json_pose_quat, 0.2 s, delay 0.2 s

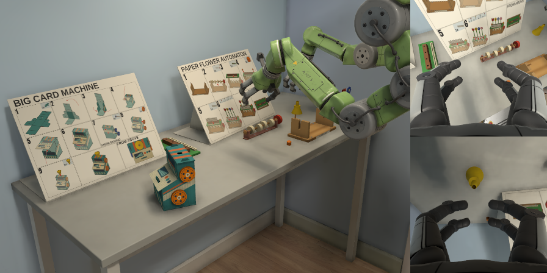R 710 -341 912, 33 1 -94, -1 100 1, 32, tips 18 -24 130, 18 24 130, -18 25 131, -18 -24 131. L 547 112 1010, 64 -29 -71, -41 -91 0, 65, tips 18 41 146, 18 -40 146, -18 -40 146, -18 40 146. Base. Camera -371 1205 1426, 68 -63 -37, -69 -73 -3
{"right": {"position": [0.710, -0.341, 0.912], "rotation": [0.168, -0.007, 0.986, 0.005], "gripper": 0.032, "thumb": [0.018, -0.024, 0.130], "index": [0.018, 0.024, 0.130], "middle": [-0.018, 0.025, 0.131], "ring": [-0.018, -0.024, 0.131]}, "left": {"position": [0.547, 0.112, 1.010], "rotation": [0.082, 0.905, -0.196, 0.370], "gripper": 0.065, "thumb": [0.018, 0.041, 0.146], "index": [0.018, -0.040, 0.146], "middle": [-0.018, -0.040, 0.146], "ring": [-0.018, 0.040, 0.146]}, "base": [0.000, 0.000, 0.000]}

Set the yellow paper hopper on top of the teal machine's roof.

{"right": {"position": [0.715, -0.353, 0.891], "rotation": [0.172, -0.006, 0.985, 0.002], "ring": [-0.018, -0.025, 0.131]}}
